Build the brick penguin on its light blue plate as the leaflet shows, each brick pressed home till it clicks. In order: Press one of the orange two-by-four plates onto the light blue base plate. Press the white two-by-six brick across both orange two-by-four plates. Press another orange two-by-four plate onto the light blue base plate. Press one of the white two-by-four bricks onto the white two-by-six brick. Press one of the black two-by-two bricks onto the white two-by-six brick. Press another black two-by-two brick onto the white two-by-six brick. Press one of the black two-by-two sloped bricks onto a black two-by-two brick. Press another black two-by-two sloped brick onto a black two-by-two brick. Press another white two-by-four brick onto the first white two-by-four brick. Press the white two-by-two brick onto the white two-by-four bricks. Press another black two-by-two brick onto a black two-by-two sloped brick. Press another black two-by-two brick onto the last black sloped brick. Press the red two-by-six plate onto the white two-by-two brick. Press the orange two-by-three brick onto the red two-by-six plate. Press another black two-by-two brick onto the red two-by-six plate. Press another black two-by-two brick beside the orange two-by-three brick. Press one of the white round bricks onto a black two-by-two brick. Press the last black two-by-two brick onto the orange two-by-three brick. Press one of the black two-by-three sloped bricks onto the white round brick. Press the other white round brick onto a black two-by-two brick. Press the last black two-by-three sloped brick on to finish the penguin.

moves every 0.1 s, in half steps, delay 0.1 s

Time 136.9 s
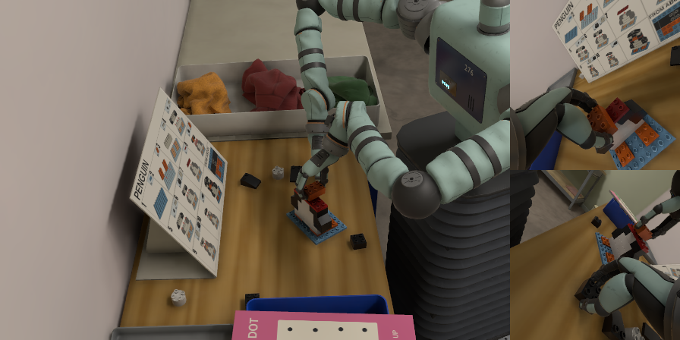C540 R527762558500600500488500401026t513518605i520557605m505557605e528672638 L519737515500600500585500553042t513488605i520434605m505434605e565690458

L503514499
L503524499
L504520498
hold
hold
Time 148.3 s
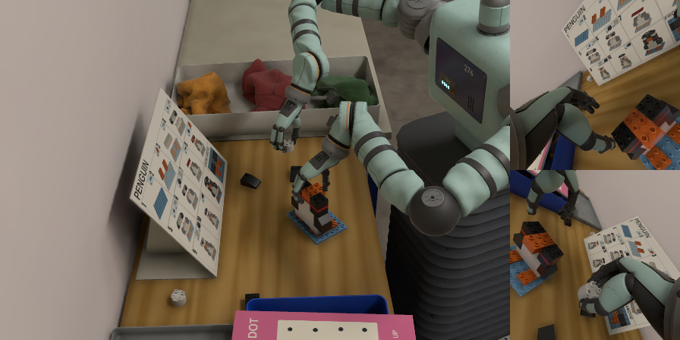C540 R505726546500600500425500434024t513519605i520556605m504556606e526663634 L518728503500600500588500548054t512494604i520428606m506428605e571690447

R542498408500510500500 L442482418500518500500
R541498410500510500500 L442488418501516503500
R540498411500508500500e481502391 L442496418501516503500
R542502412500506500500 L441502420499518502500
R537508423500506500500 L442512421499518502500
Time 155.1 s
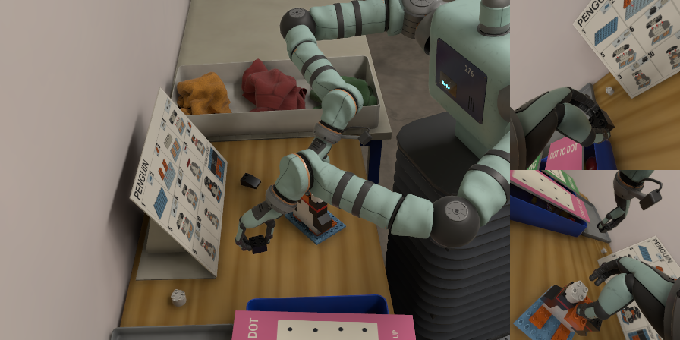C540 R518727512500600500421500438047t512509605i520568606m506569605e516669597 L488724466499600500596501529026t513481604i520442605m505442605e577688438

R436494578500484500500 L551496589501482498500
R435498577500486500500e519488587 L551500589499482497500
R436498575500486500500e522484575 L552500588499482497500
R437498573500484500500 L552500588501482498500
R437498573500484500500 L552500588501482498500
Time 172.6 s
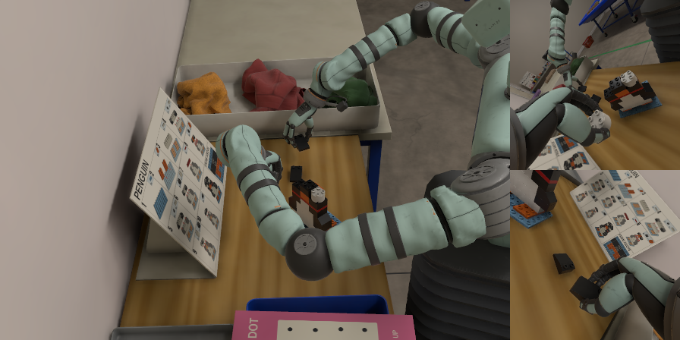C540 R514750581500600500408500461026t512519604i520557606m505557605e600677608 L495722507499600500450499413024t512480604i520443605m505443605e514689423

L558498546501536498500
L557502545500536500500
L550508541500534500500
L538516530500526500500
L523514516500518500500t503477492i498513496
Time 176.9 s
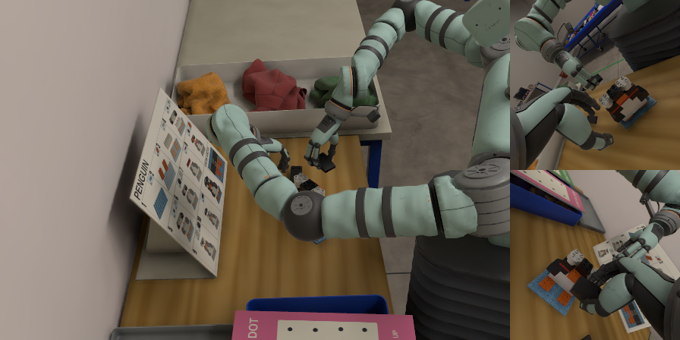C540 R525725526500600500418500443026t512519604i520557605m505557605e586668602 L493721512501600500421500439044t512489604i521433605m505433605e513684441

R476494421499492502500 L469572482
R478502442499494502500 L490562493
R488502471 L499536497
R498498492
hold
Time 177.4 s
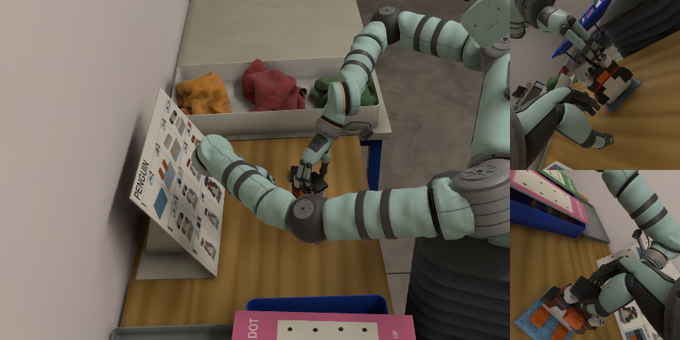C540 R520725510500600500421500439026t512519604i520557605m505557605e572670590 L486736509501600500421500439043t512489605i521433605m506433606e515690445

hold
hold
hold
R500506500
R500514500500502500500
R500514500500504500500
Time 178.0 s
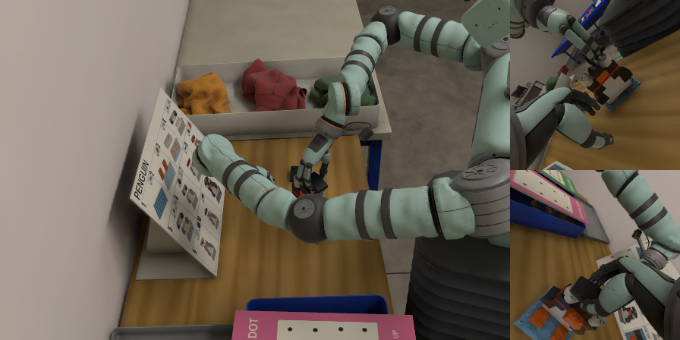C540 R520725510500600500421500439026t512519604i520557605m505557605e572671590 L486736509500600500421500439043t512489605i521433605m506433606e515690445

R500510500
R503506499
R503506499
R503516499
R503526499
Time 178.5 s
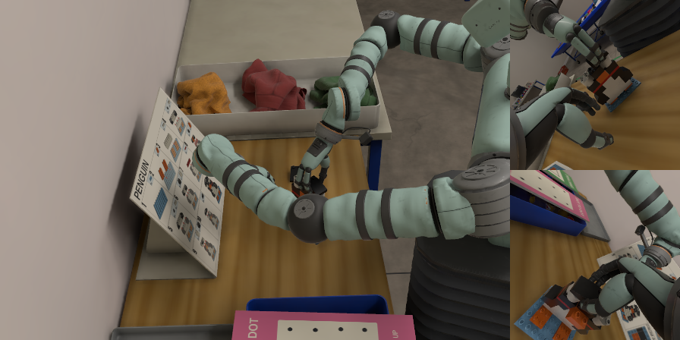C540 R519728510499600500420500441026t512519604i520557605m505557605e572673589 L486736509500600500421500439043t512489605i521433605m506433606e515690445

R503524499
Ri499488497
hold
hold
R502506501t502513498i499494499m500495499 L500482500t500505500i499494501m500495500
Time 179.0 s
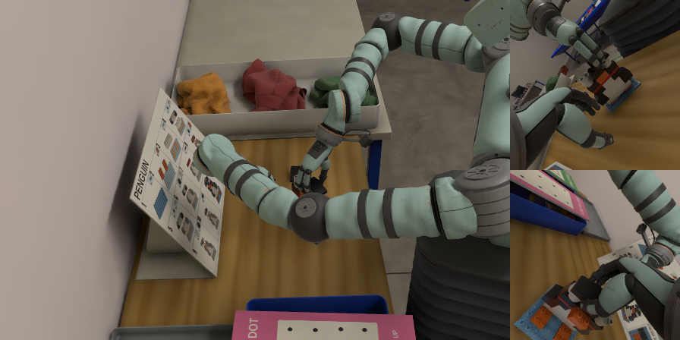C540 R519729510499600500419499441026t511518604i520557605m505557604e572674589 L486736509500600500421500439043t512489605i521433605m506433606e516690445

R503496499t499500500i499500500m500499500 L500464500t500506500m500494500
R503496499t500499500i499500500m500501500e500492500 L501450498i500495500
Rt500499500i500501500m500501500e500494500 L504442498
Rt500499500i500502500m500502500 L504446498
R504496498t500498500i500503500m500503500 L506458499
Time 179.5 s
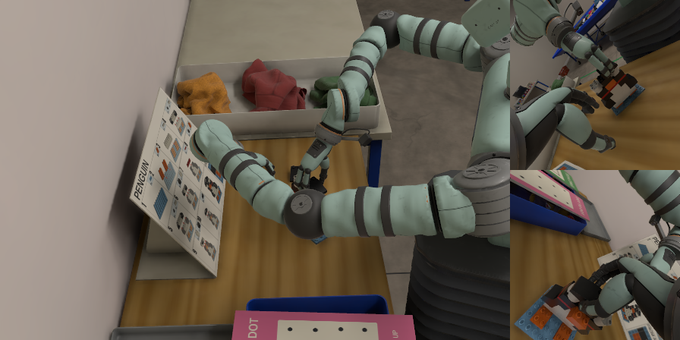C540 R519729510500600500420500441030t512516604i520558605m505559605e572672589 L486725509500600500421500439055t512494605i520427605m506427606e514685443

R503480499t500493500i500509500m500509500 L503476499
R503462499t501495500 L501490498
R501456498
R501458498
R503474499
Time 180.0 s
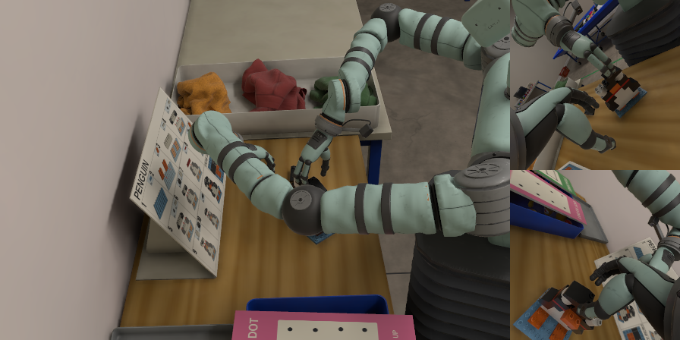C540 R519722510500600500420500441044t512511604i520567605m505567605e572668590 L486721509500600500421500439055t512495605i520427605m506427606e513682443

R503490499
hold
hold
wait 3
L504498501
hold
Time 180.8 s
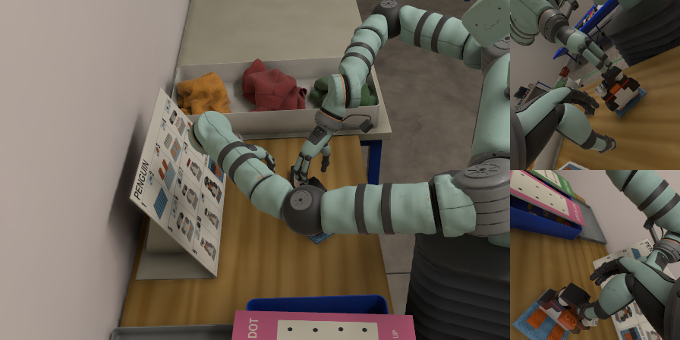C540 R519720510500600500420500441045t512511604i520568605m505568605e572666590 L486721509500600500421500439055t512495605i520427605m506427606e513682443

hold
L504496498
hold
B498497498
B493487492
B486474484
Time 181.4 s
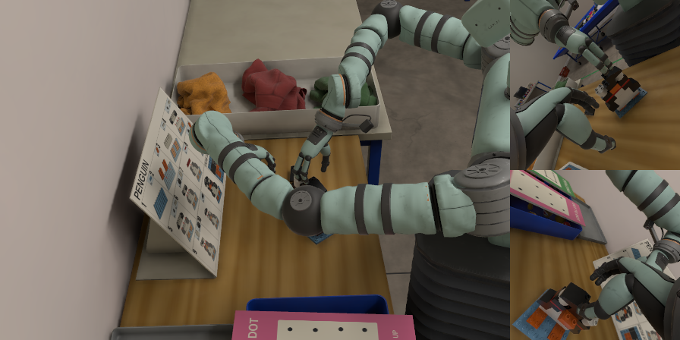C540 R519720510500600500420500441045t512511604i520568605m505568605e573666590 L487721509500600500421500439055t512495605i520427605m506427606e514683443

B479463477
R516494513 B475456472
B473452470
B473453470
L496500492 B476458473
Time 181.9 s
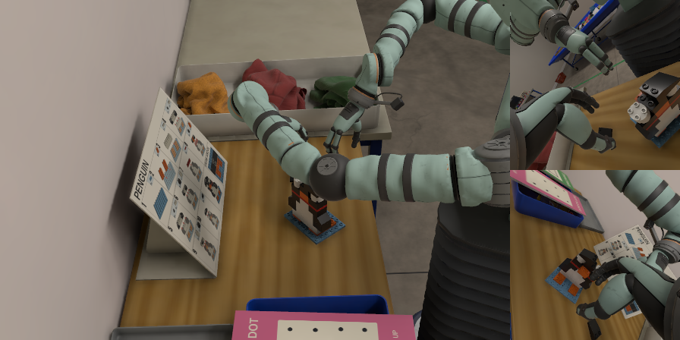C540 R539720532500600500415500447045t512511604i520568605m505568605e602666609 L506721534500600500416500446055t512495605i520427605m506427606e529683468

B481467478
B487478486
hold
hold
hold
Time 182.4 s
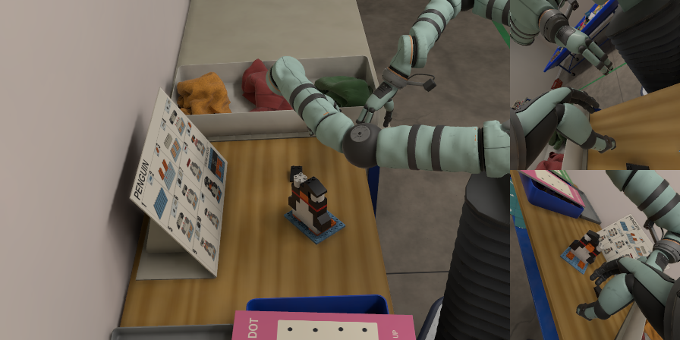C540 R561719552499600500411499454045t512510604i520568605m505568605e624666620 L528720556499600499412499453055t512495605i520427605m506427606e543683485

hold
hold
hold
hold
hold
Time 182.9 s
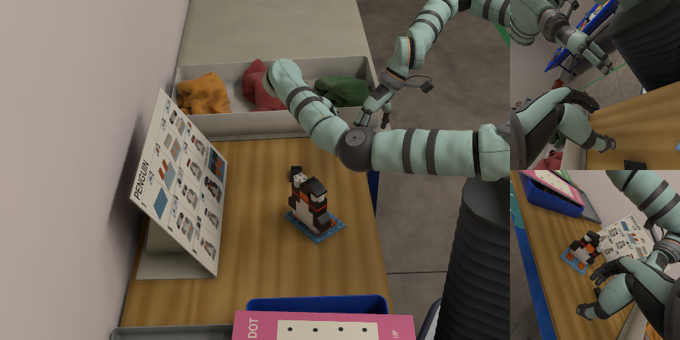C540 R560720551500600500411500454045t512511604i520568605m505568605e624666621 L527721555500600500412500453055t512495605i520427605m506427606e542683485

hold
R515486488 L499496497500490500500
R536476478 L500496500500480500500
R558484467 L500498500500474500500
R572498461 L498502499500468500500
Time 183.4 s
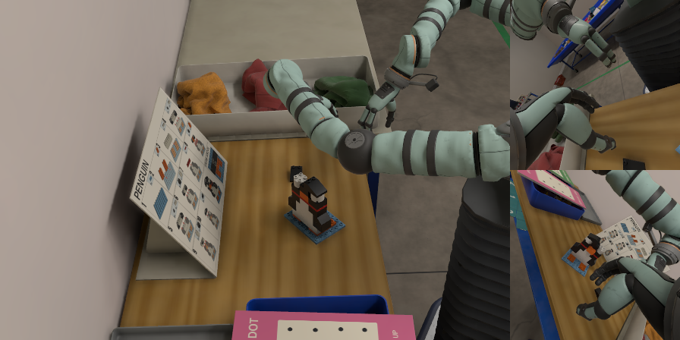C540 R563717549500600500411500454045t512511604i520568605m505568605e624664621 L526721555500600500416500446055t512495605i520427605m506427606e542683483

R562508465 L496506499502464501500
R545514472 L496506502502464501500
R526510483 L496508502500464500500
L496508499500464500500
R503498499 L497506501500464500500
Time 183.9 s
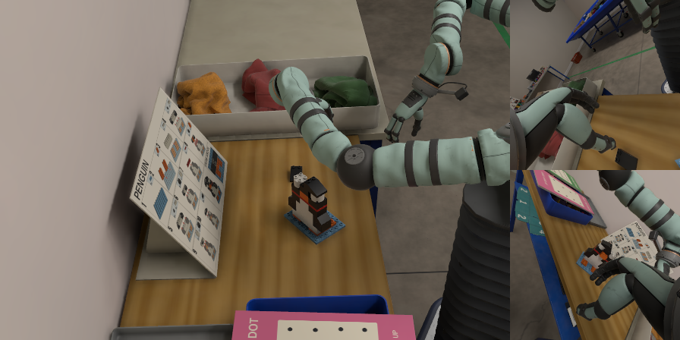C540 R577719541499600500411500454045t512510604i520568605m505568605e624665620 L525723556500600500438500421055t512495605i520427605m506427606e541687475

R503498499 L497508501500466500500
L497508501503466499500
L497508501502464501500
L497508501500464500500
L496508502500464500500
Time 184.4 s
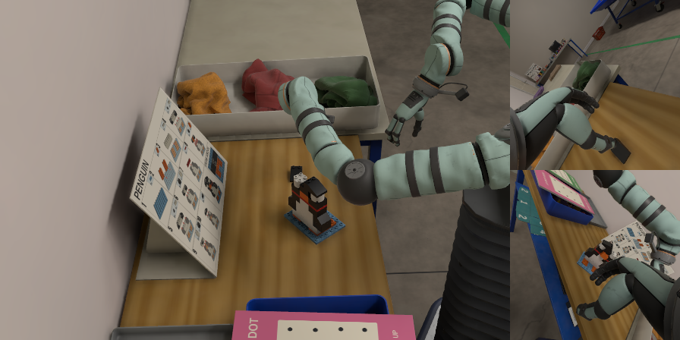C540 R577720541500600500411500454045t512510604i520568605m505568605e624665620 L523726556500600500469500405055t512495605i520427605m506427606e540690468

L496508502500464500500
L497508501500466500500
L497510501500466500500
L496510502500464500500
L496508502502464501500
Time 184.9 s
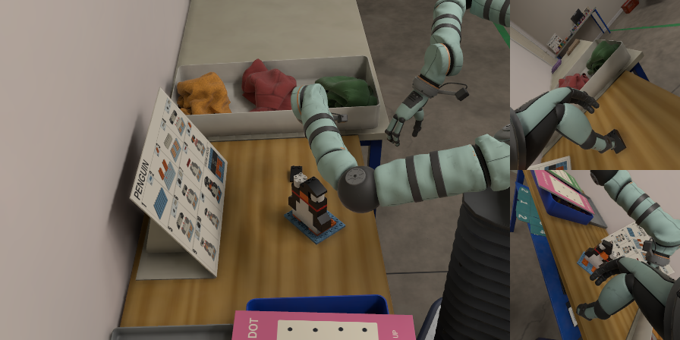C540 R577720541500600500411500454045t512510604i520568605m505568605e624665620 L522729557501600500503500400055t512495605i520427605m506427606e540691464

L496510502502464501500
L496512502500464500500
L496512502500464500500
L496512502500464500500
L496510502500464500500
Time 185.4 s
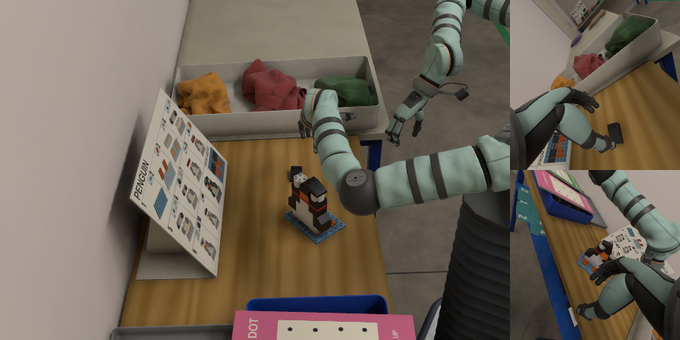C540 R577720541500600500411500454045t512510604i520568605m505568605e624665620 L520733558500600500537500407055t512495605i520427605m506427606e540692463

L496512502499466502500
L494514501499466502500
L494514501500464500500
L493514503500464500500
L495514504500464500500
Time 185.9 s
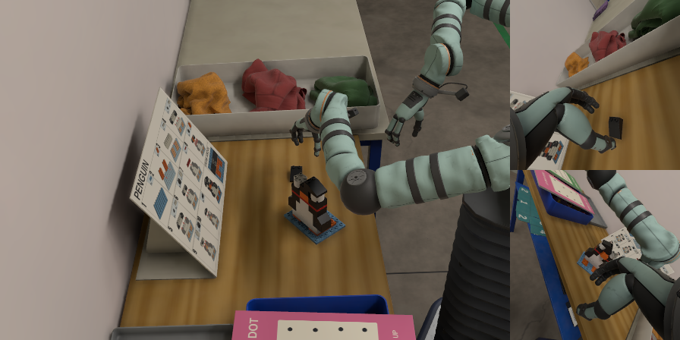C540 R577720541500600500411500454045t512510604i520568605m505568605e624665620 L518738558500600500566500425055t512495605i520427605m506427606e542695466

L493516503499464502500
L493518503499464502500e507506529
L493518503500464500500
L491520503500464500500
L489524505499466502500
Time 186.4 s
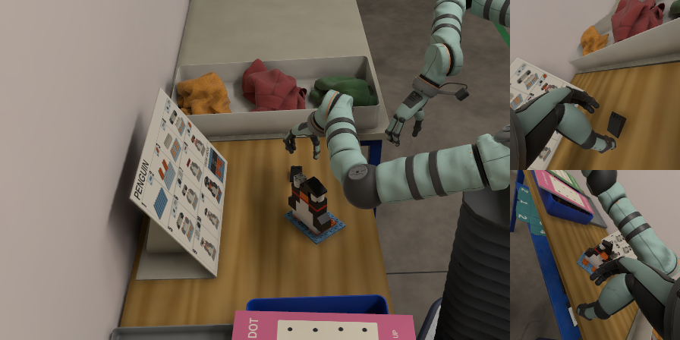C540 R577720541500600500411500454045t512510604i520568605m505568605e623665620 L515743559501600500588499452055t512495605i520427605m506427606e544697473

L489528505499466502500
L487532506502466501500
L485532504502470501500
L487528506499478502500
L493516503499488502500
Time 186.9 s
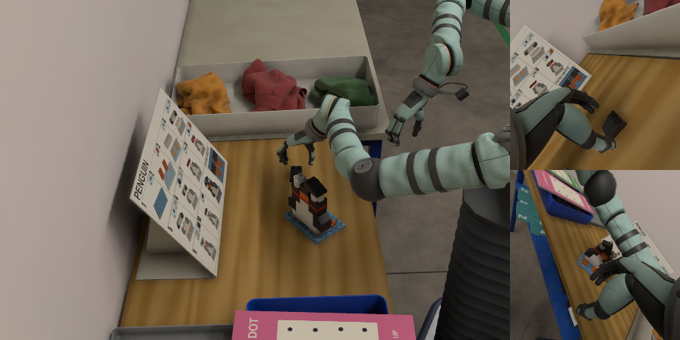C540 R577720541500600500411500454045t512510604i520568605m505568605e623665620 L511752561500600500599500483055t512495605i520427605m506427606e549701483

hold
hold
hold
L503516499t500497500i500505500m500505500
L502536501501500498500
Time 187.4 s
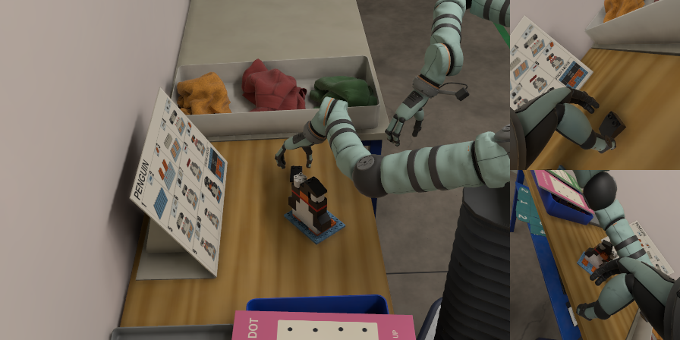C540 R577720541500600500411500454045t512510604i520568605m505568605e623665620 L510755562500600500599500488055t512495605i520427605m506427606e550702486

L503534499i500505500m500505500
L503522499t500497500i500505500m500506500
L501508498t500497500i500505500m500505500
Li500505500m500506500
Lt500496500i500505500m500506500
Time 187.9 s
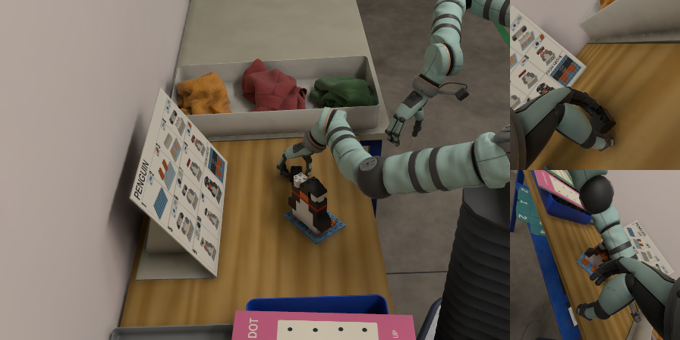C540 R577720541500600500411500454045t512510604i520568605m505568605e624665620 L510762562501600500599499488044t513491605i520434605m506435606e552704487

Li500505500m500506500
Lt500496500i500505500m500506500
Lt500495500i500505500m500506500
Lt500495500i500505500m500506500
Lt500498500i500505500m500504500
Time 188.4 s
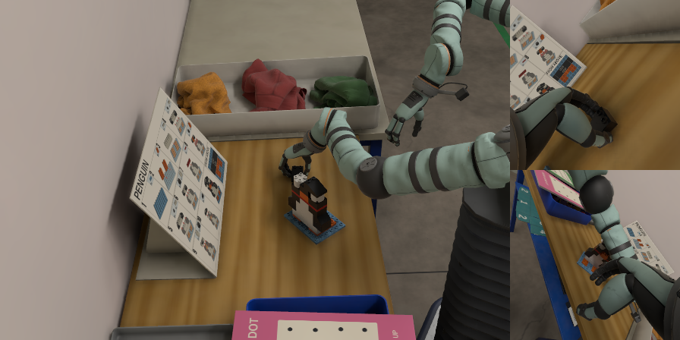C540 R577720541500600500411500454045t512511604i520568605m505568605e624665620 L510762562501600500599499488031t513486605i520442605m506443606e552704487

Lt500500499i500503500m500501499
Lt501488498i499503499m499505498
L501492498t502478495i498507498m499509496
L501470498500504500500t502471492i498510496m499512495
L502442497500510500500t502474492i498511496e479476484
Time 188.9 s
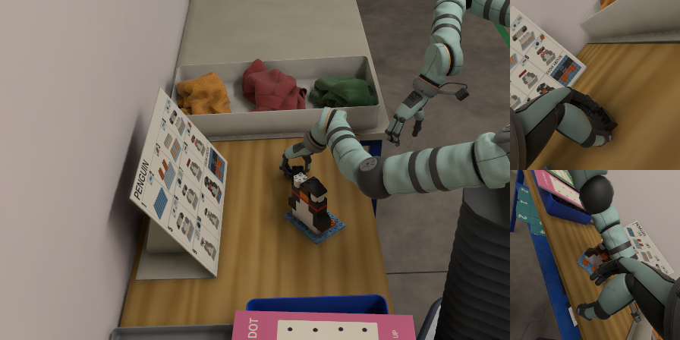C540 R577720541500600500411500454045t512510604i520568605m505568605e624665620 L510762562501600500599499488027t513484605i520444605m505445606e552704487

L503420495500522500500i499513496m500514494
L503408492500532500500
L502414489500536500500
L502426489500536500500
L502436489500536500500
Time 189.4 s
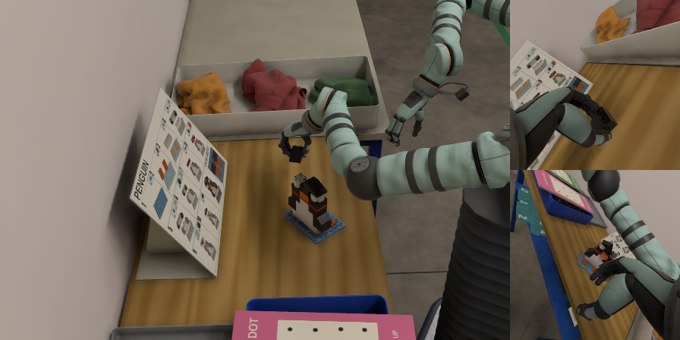C540 R577720541500600500411500454045t512510604i520568605m505568605e624665620 L510742561500600500594500466026t513483604i521445605m506445605e545697478

L502444487500538500500
L502450482500538500500
L503452481501536498500
L504456479501536498500
L503462478500538500500
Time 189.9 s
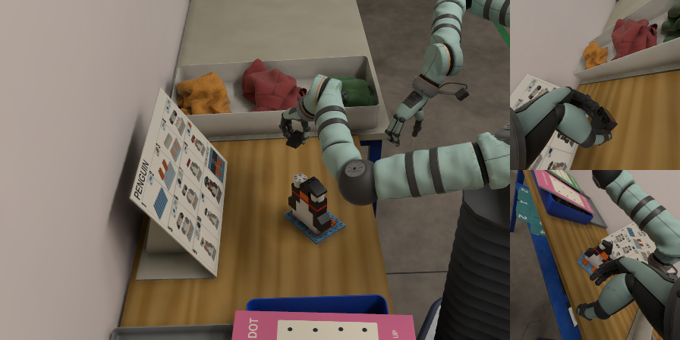C540 R577720541500600500411500454045t512510604i520568605m505568605e624665620 L510728557500600500578500438026t513483604i521445605m507445605e540690468

L502468475500538500500
L504472472500536500500
L505478467498536499500
L505484467498538499500
L505488467500538500500
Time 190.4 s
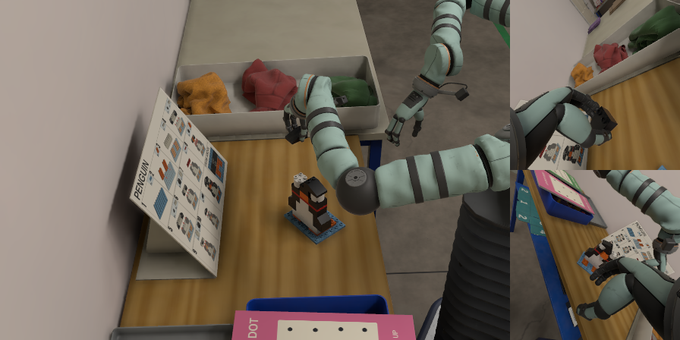C540 R577720541500600500411500454045t512510604i520568605m505568605e624665620 L511719549500600500549500413026t513483604i521445605m507445605e539686458

L505492467500536500500
L504496469500536500500
L504496469500538500500
L506498470498538499500
L503498471498536499500
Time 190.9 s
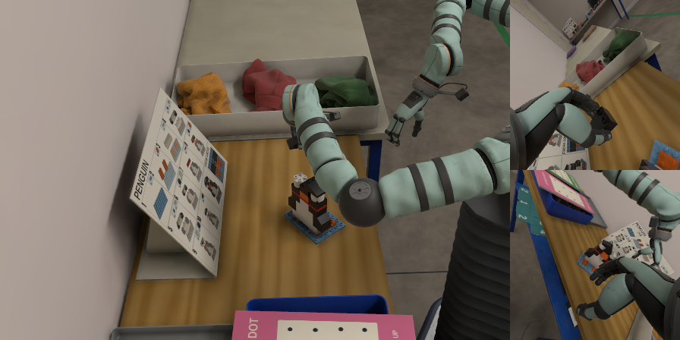C540 R577720541500600500411500454045t512510604i520568605m505568605e624665620 L512718541500600500514501401026t513483604i521445605m507445605e539687450

L504498472500536500500
L504498472500538500500
L504498472500538500500
L505498474500536500500
L505498474500536500500
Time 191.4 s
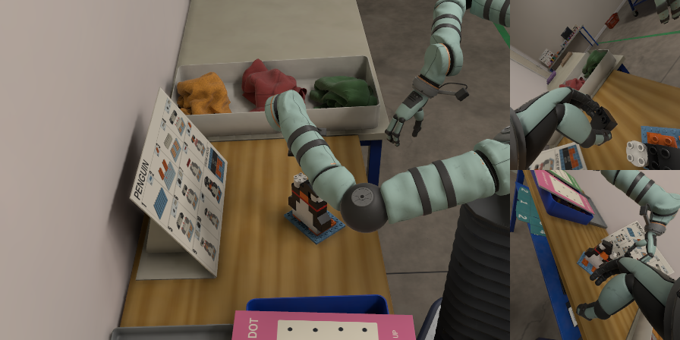C540 R577720541500600500411500454045t512510604i520568605m505568605e624665620 L512718532500600501478501402026t513483604i521445605m507445605e540687448

L505498474500538500500
L504498476497538501500
L504500476497536501500
L506502477500536500500
L506502477500536500500
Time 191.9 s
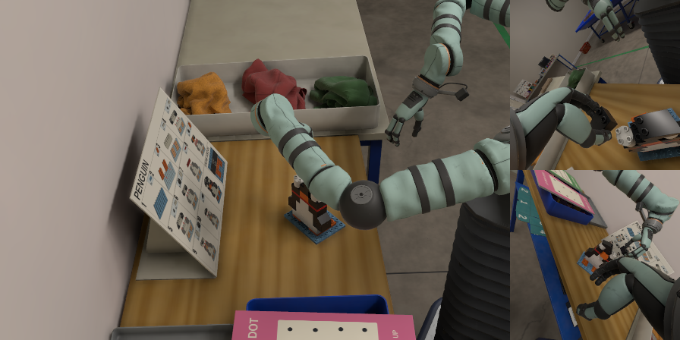C540 R577720541500600500411500454045t512510604i520568605m505568605e624665620 L513719525500600500445500416026t513483604i521445605m507445605e539687449

L504504479500536500500
L503506481500536500500
L504508486497530501500
L504506491497524501500
L502502497500514500500
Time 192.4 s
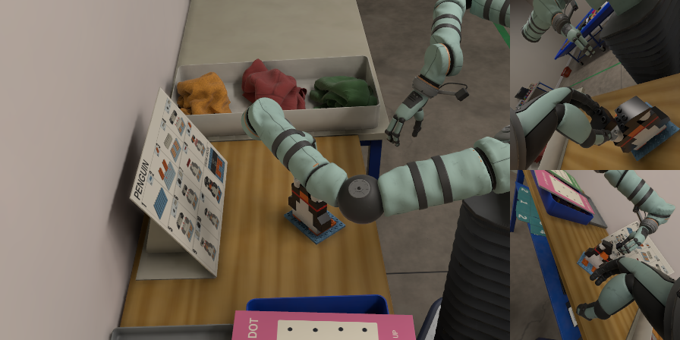C540 R577720540500600500411500454045t512510604i520568605m505568605e624665620 L513721520500600500421500439026t513483604i521445605m507445605e539686453

hold
hold
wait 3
L504496501
hold
hold
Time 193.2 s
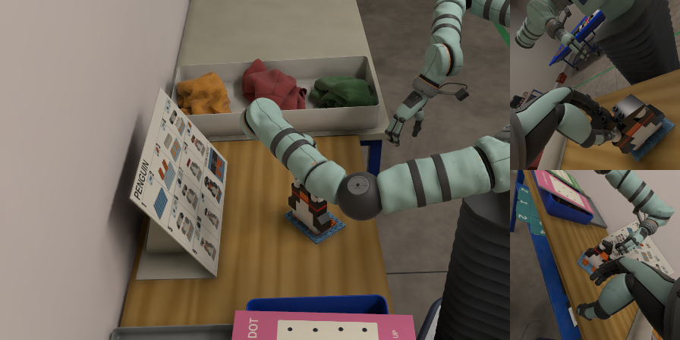C540 R577720541500600500411500454045t512510604i520568605m505568605e624665620 L513722520500600500417500444026t513483604i521445605m507445605e539686454

hold
L504516501500496500500
L507534500500494500500
L507526497
L505514496
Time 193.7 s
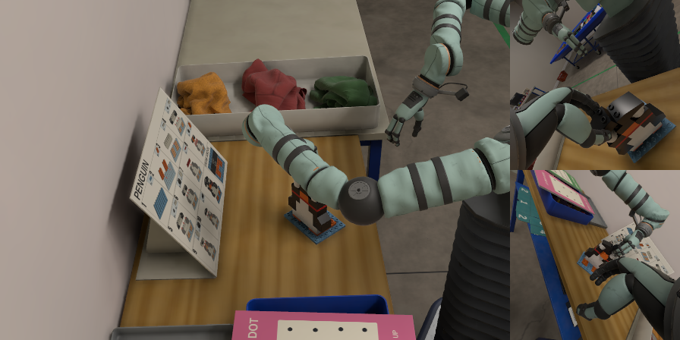C540 R577720541500600500411500454045t512510604i520568605m505568605e624665620 L514727520501600500419501442026t513483604i521445605m507445605e539688454

L503506499
L503506499t503474493m498514494
L503516499
L502526501
L502522501
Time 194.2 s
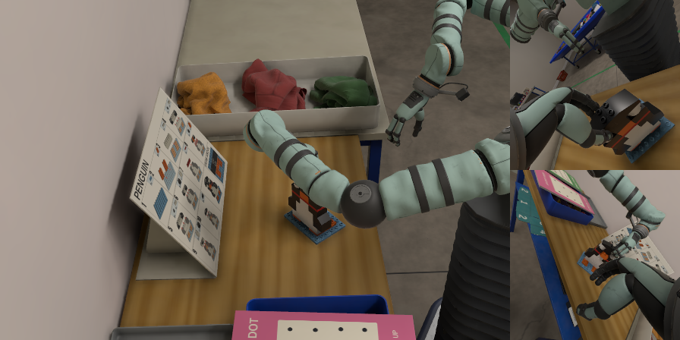C540 R577720540500600500411500454045t512510604i520568605m505568605e624665620 L514729519500600501419501442026t513484604i521446605m506446605e540690453

hold
hold
hold
L501504498t501479495i498508498m499509497
L501494498t500493499i499503499m500503499
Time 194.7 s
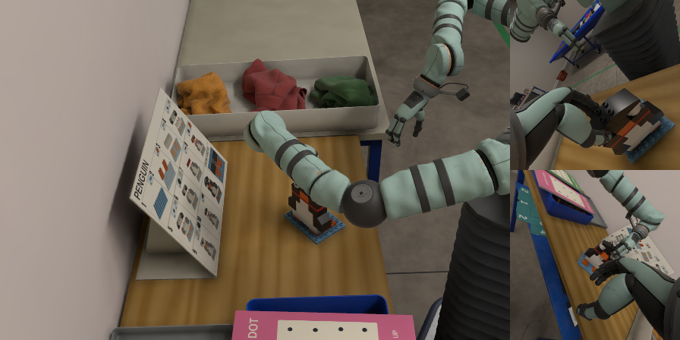C540 R577720540500600500411500454045t512510604i520568605m505568605e624666620 L514730520500600501419500442026t513485605i521446605m505447604e540691454

L500496500t500501500i500499500m500500499
Lt500502500m500499500
L504496498t500502500i500499500m500499500
L504492498t500502500i500498500m500498500
L506472494t500504500i500492500m500493500
